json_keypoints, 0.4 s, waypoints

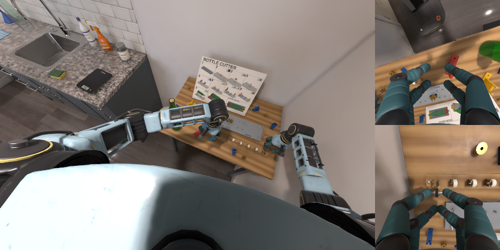R 431 -418 83, 0 0 -100, 21 98 0, 20, tips 19 -19 131, 19 17 131, -19 6 130, -19 -6 131. L 383 -40 199, 1 1 -100, 51 86 1, 26, tips 18 21 131, 19 -21 131, -19 -21 131, -19 20 131. Base. Camera 115 11 804, 44 10 -89, 22 -98 0
{"right": {"points": [431.2, -418.1, 203.4, 427.1, -437.2, 83.4, 435.2, -398.5, 83.4], "thumb": [18.6, -18.9, 130.6], "index": [18.6, 16.9, 130.8], "middle": [-18.6, 6.1, 130.4], "ring": [-18.6, -5.7, 130.5]}, "left": {"points": [381.9, -40.7, 319.0, 394.2, -20.3, 199.2, 371.2, -59.6, 198.8], "thumb": [18.3, 20.8, 131.4], "index": [18.6, -21.0, 131.3], "middle": [-18.6, -20.7, 131.0], "ring": [-18.6, 20.4, 131.0]}, "base": [0.0, 0.0, 0.000]}

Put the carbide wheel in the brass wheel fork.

{"right": {"points": [455.8, -272.9, 241.3, 453.1, -284.7, 121.3, 458.2, -260.5, 121.4], "thumb": [18.6, -13.1, 128.9], "index": [18.6, 7.2, 127.4], "middle": [-18.6, -2.6, 126.5], "ring": [-18.6, 3.0, 126.6]}, "left": {"points": [382.0, -40.3, 318.9, 394.4, -20.0, 199.1, 371.4, -59.3, 198.8], "thumb": [18.4, 20.7, 131.6], "index": [18.6, -21.3, 131.3], "middle": [-18.6, -21.6, 131.3], "ring": [-18.6, 20.8, 131.1]}, "base": [0.1, 0.0, 0.000]}
